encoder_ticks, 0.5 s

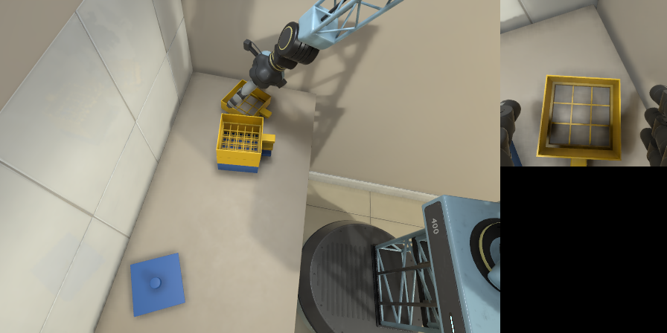R joints 51 43 11 107 37 3 36, 651 -499 111, 44 -23 -87, -46 -89 0, 152, tips 0 -90 176, 30 88 178, 0 87 178, -30 87 178. Torso joints 523. Camera 602 145 811, 0 -44 -90, -99 -13 6
2630,2532,2169,3267,2471,2081,2452,152,0,-90,176,30,88,178,0,87,178,-30,87,178,523

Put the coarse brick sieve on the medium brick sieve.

2648,2579,2196,3260,2467,2040,2445,144,0,-85,176,30,83,178,0,82,178,-30,82,178,523
